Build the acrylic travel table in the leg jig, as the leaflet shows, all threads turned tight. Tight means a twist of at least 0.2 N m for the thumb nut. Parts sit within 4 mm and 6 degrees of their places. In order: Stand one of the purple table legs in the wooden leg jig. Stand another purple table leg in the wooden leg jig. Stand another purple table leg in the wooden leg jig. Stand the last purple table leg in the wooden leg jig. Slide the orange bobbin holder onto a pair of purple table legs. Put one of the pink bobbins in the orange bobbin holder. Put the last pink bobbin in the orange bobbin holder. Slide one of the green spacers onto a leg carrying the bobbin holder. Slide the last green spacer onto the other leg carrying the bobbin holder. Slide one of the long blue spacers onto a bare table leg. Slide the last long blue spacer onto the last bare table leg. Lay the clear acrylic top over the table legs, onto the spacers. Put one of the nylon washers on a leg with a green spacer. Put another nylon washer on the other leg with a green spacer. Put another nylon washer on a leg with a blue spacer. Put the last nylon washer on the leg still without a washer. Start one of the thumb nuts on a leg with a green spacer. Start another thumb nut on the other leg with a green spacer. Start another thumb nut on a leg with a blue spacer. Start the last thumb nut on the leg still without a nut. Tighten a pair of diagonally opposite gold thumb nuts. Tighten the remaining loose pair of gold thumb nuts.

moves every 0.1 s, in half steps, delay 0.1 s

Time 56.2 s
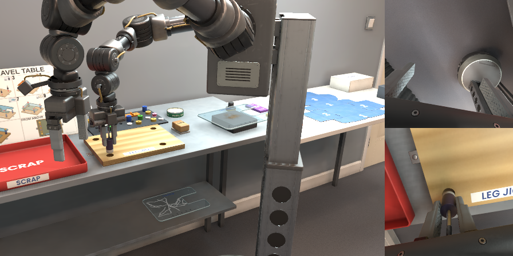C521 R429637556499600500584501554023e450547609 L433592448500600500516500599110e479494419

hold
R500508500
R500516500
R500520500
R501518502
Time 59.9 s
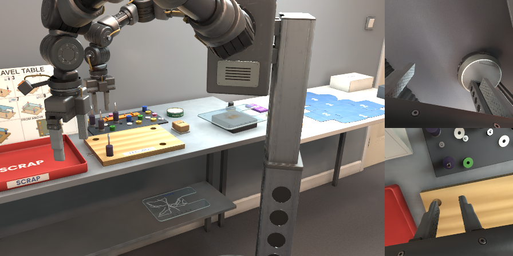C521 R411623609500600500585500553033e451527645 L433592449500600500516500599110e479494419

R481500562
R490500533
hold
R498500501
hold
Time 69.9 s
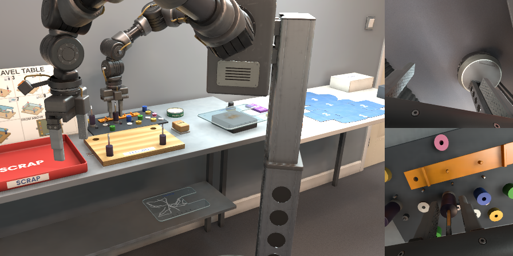C521 R418644645500600500585500553033e462538670 L433592449500600500516500599110e479494419

R500500500500500500485
hold
hold
hold
hold
hold
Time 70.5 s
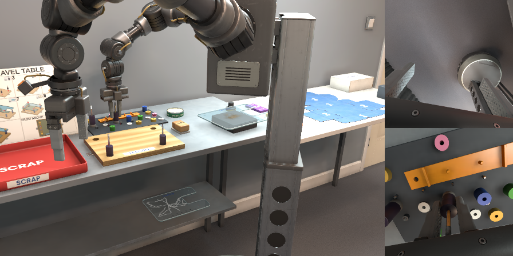C521 R418644645500600500585500553023e462539670 L433592449500600500516500599110e479494419

R500498500500500500494
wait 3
R502478499
R501458494
R496456479
R493472459
R486484430
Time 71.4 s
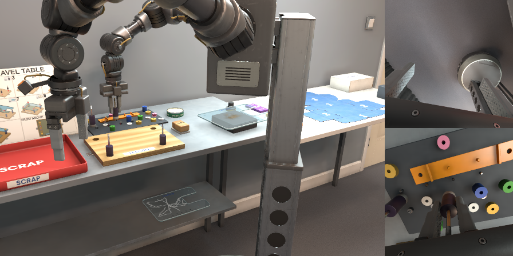C521 R417637643500600500585500553023e461534669 L433592449500600500516500599110e479494419

R483492406
R480496394
R480498391e464506418
R481500393e468504413
R480504391
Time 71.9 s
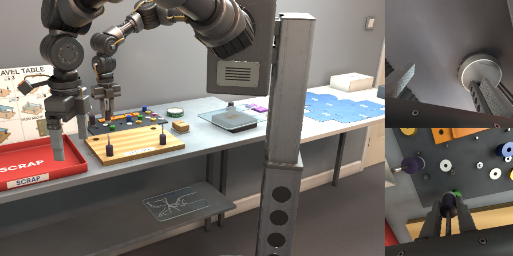C521 R413635619500600500585500553023e453535650 L433592448500600500516500599110e479494419

R480508394
R482510398
R485508417
R488506441
R495504470
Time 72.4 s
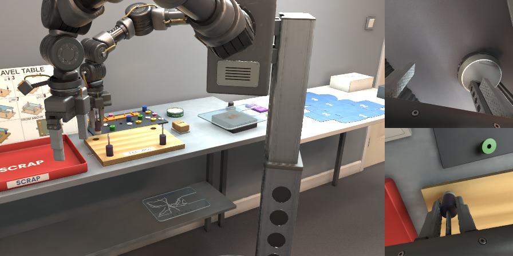C521 R409637596500600500585500553023e449539632 L433592448500600500516500599110e479494419

hold
hold
hold
R500498500
hold
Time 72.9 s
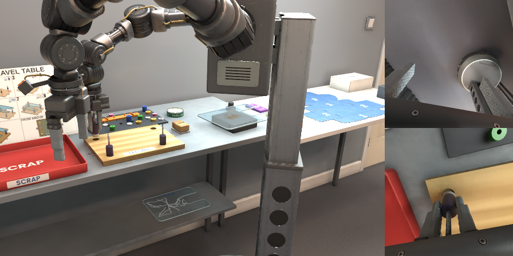C521 R408638592500600500585500553023e449540628 L433592449500600500516500599110e479494419

hold
R500498500
hold
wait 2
R500508500
R500516500
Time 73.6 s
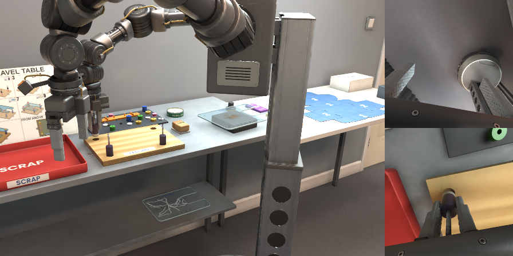C521 R408637592500600500585500553023e449540628 L433592449500600500516500599110e479494419

R500520500
R500518500
R500518500
R500516500
R500514500
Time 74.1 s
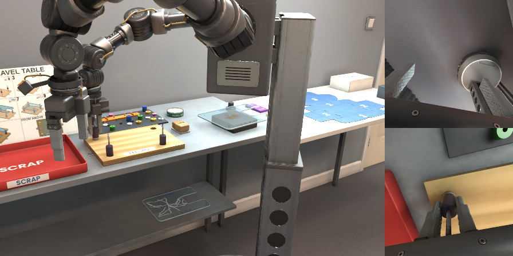C521 R408642592500600500585500553023e449543626 L433592449500600500516500599110e479494419

R500512500
hold
hold
R501500502
hold
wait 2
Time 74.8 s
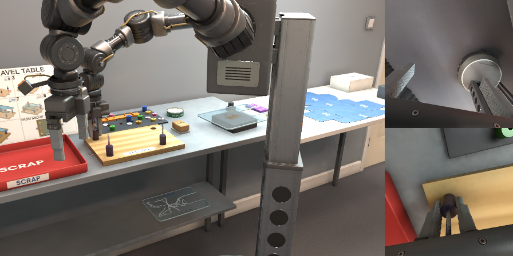C521 R408644592500600500585500553023e449545626 L433592448500600500516500599110e479494419

hold
R501502502
hold
hold
R501502502500500500510
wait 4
